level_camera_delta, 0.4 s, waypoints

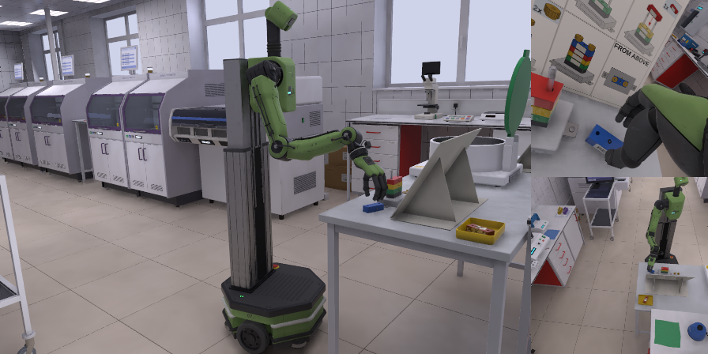R 366 398 1453, 0 100 0, 51 0 -86, 46, tips 15 16 124, 21 77 125, 4 77 125, -12 78 122. Base. Camera 456, -1 22 98, 100 4 0

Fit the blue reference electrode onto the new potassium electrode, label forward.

R500528500500497500499t500500500i500500500r500500500 B500500499
